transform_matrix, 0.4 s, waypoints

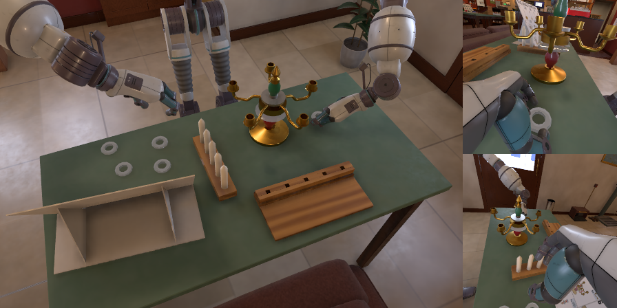R 534 -263 264, -29 17 -94, 50 87 0, 53, tips 22 21 153, 34 94 155, 9 95 155. L 513 312 10, -54 -28 -79, -45 89 -1, 35, tips 23 -20 140, 23 -96 141, 8 -54 93. Base. Camera 1267 -291 941, -58 20 -79, 32 95 0
right matrix: -0.819 0.497 -0.287 0.534 0.468 0.868 0.169 -0.263 0.333 0.004 -0.943 0.264; gripper: 0.053; thumb: 0.022 0.021 0.153; index: 0.034 0.094 0.155; middle: 0.009 0.095 0.155
left matrix: -0.709 -0.451 -0.543 0.513 -0.350 0.893 -0.284 0.312 0.612 -0.011 -0.791 0.010; gripper: 0.035; thumb: 0.023 -0.020 0.140; index: 0.023 -0.096 0.141; middle: 0.008 -0.054 0.093
base: 0.000 0.000 0.000

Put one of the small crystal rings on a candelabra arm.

right matrix: -0.818 0.497 -0.288 0.534 0.468 0.868 0.170 -0.264 0.334 0.004 -0.943 0.264; gripper: 0.054; thumb: 0.022 0.020 0.153
left matrix: -0.710 -0.451 -0.541 0.513 -0.352 0.893 -0.282 0.312 0.610 -0.010 -0.792 0.006; gripper: 0.033; thumb: 0.024 -0.022 0.137; index: 0.024 -0.095 0.138; middle: 0.008 -0.055 0.093
